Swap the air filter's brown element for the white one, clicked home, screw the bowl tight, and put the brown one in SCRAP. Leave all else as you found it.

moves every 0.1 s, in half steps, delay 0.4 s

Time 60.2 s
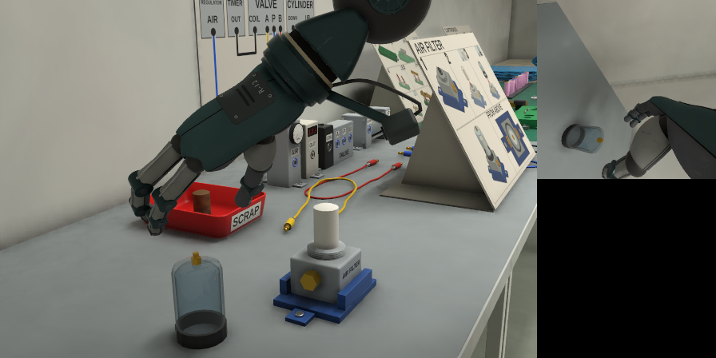C516 R486543369467581548417500444077t515501624i521592625m504593626e498414364

R495546509500502500500
R493562512500504500500m500495500
R491566511t500505500i500498500m500499499
R492562510500502500500t500501500m500498499
R495552509500502500500m500499500
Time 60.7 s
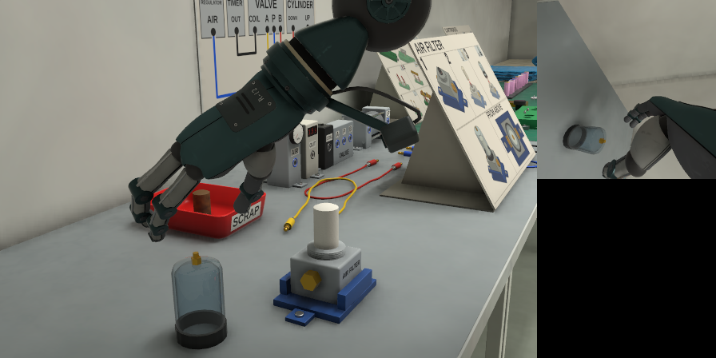C516 R486546369467581548417500444072t515503624i521589625m504590626e498416364

R497530505
R499512502
hold
hold
hold
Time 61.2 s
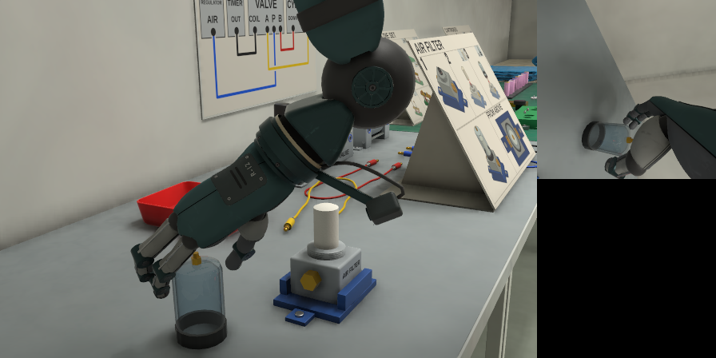C516 R484561372469581549416500446064t515508624i521586625m504587625e500430366

Rt500506500i500495500m500495500
hold
Rt500506500i500495500m500495500
Rt500505500i500495500m500495500
Rt500504500i500495500m500495500
Rt500504500i500495500m500495500
Rt500499500i499500500m500495500
